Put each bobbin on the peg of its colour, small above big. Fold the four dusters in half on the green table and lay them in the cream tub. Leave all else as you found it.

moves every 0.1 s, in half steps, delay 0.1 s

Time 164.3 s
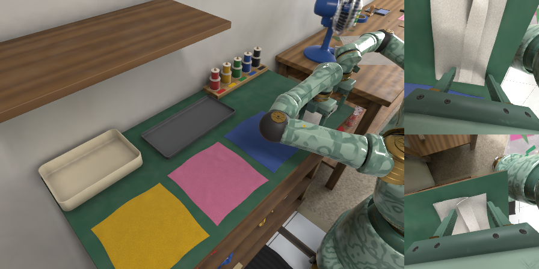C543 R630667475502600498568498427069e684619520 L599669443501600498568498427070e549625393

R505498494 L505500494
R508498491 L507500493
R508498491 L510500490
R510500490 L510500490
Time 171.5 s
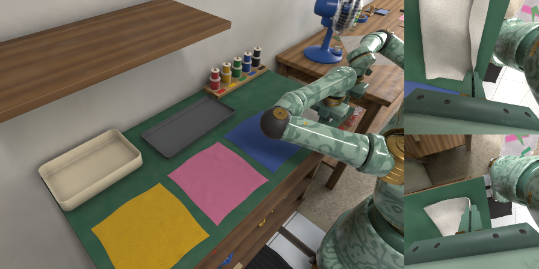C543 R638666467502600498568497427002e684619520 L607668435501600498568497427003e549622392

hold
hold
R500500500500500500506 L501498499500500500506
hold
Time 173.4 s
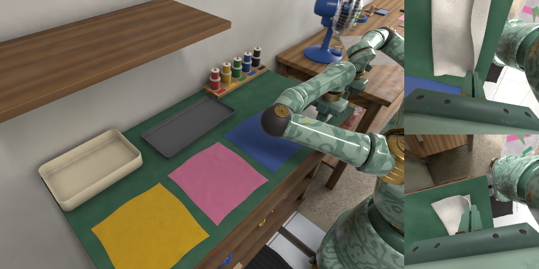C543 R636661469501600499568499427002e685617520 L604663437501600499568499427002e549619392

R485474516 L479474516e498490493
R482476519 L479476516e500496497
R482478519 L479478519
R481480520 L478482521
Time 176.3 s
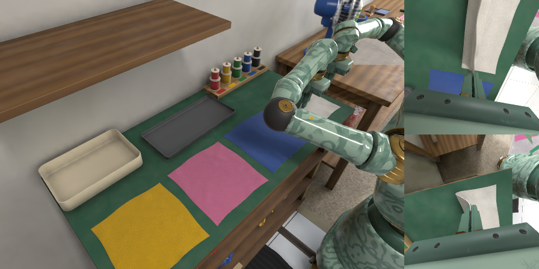C543 R623650482499600502568502427002e684607518 L590652450499600502568502427002e550614392

R516516482509500508500 L516518482510500510500
R516518482509500508500 L516520482509500508500
R515518481509500508500 L516520482509500508500e496518499
R514520483509500508500 L516520482510500510500e496516499
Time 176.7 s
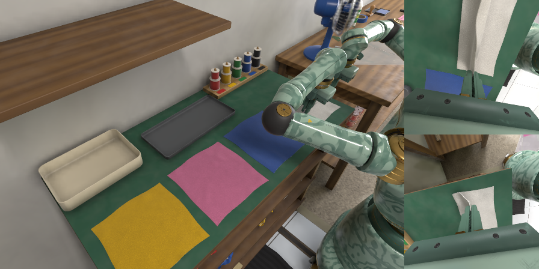C543 R626654479492599508568511427002e686609519 L593656447492599509568511427002e549616390

R515520484509500508500 L515520484510500510500
R515520484510500510500 L515520484510500510500
R515520484510500510500 L515522484510500510500
R514522483510500510500 L515522484510500510500
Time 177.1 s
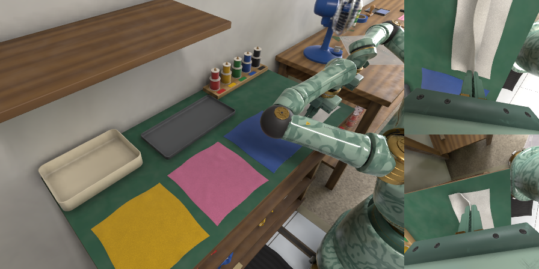C543 R629658476486598515567520428002e686611519 L596661444486598516567521429002e548618390

R514522485510500510500 L514522485509500508500
R512520487509498508500 L512520487509500508500
R511516488507498507500 L511518488507500507500
R508512491506500505500 L508512491506500505500
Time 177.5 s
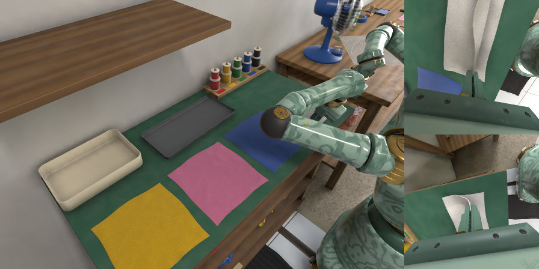C543 R631663473479595522565530430002e684612519 L599665441479595523565531431002e549619391

R505508494 L505506494
R503504497501500501500e494508497 L503502497501500501500
hold
hold
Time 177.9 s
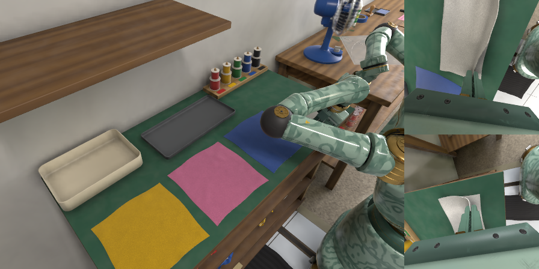C543 R632665472477594524564534431002e683613519 L600667440477594525565534432002e549620392

hold
R503496497500500500522 L500496497500500500522
R503492497 L501494496
R503494497 L503494497
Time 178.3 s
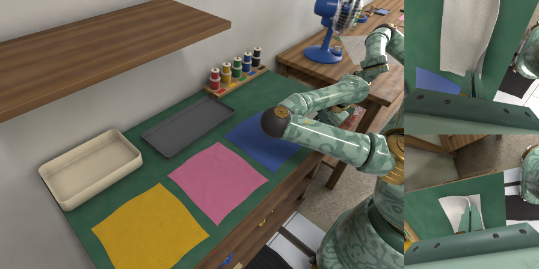C543 R632665471477594524564534431007e683613519 L600667440477594525564534432019e549620392

hold
hold
hold
R501494499499500499516 L503494497499500499516
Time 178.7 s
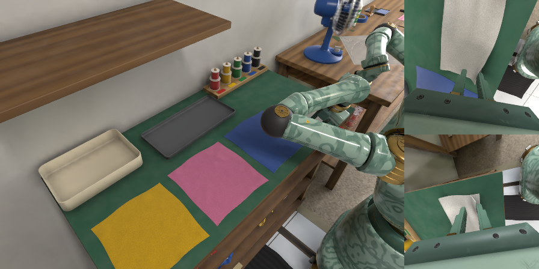C543 R633664471477594524564534431024e683612519 L600667439477594525564534432024e549619392

R503490497496500496500 L503490497496500496500
R501480499491502492500 L501482499491500492500
R500476500487502488500 L500476500487500488500
R493476507485500486500 L492474509484500485500
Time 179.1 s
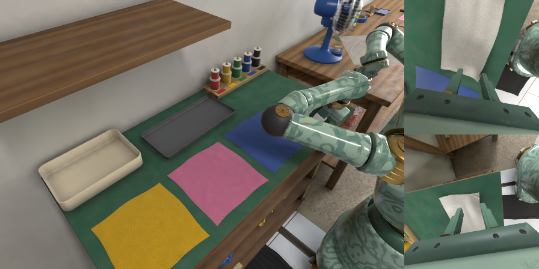C543 R633662471481596520565528429040e683612519 L600664439481596521566528430040e549618391

R488480513485500486500 L484478518485500486500
R486486515488500489500 L484486518488500489500
R490490510493500493500 L489490512493500493500
R496494504 L495494506
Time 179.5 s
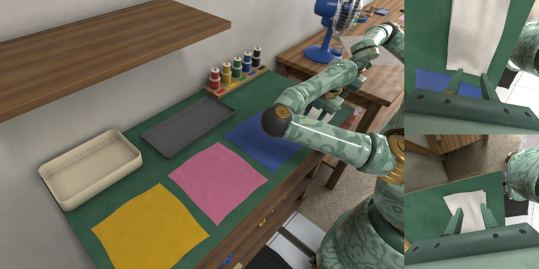C543 R631658474490599511567515427040e685612519 L597660442490599511568515428040e549617389

hold
hold
hold
R499500501499500499500 L500500503497500500500e500508506
R497502506 L497502506
